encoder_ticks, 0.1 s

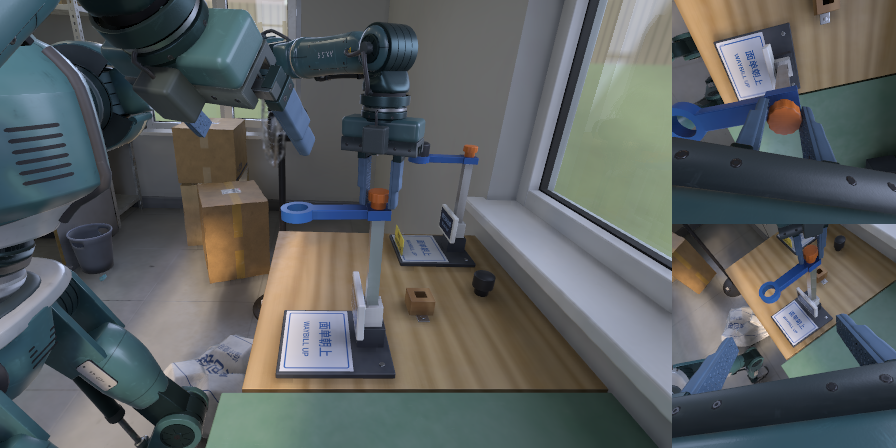R joints 70 55 -30 126 -76 83 7, 379 -132 409, 30 68 -67, 90 -43 -3, 110. L joints 103 13 -93 68 -79 93 120, 542 41 283, 3 -1 -100, 90 -43 3, 34. Torso joints 380. Base. Camera 446 -510 478, 5 92 -40, 100 -4 4
2843,2678,1705,3487,1185,2996,2125,110,3218,2191,992,2817,1145,3111,3408,34,380,0,0,2048

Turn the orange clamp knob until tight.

2843,2678,1705,3487,1184,2996,2125,110,3218,2191,992,2817,1145,3111,3407,1,380,0,0,2048
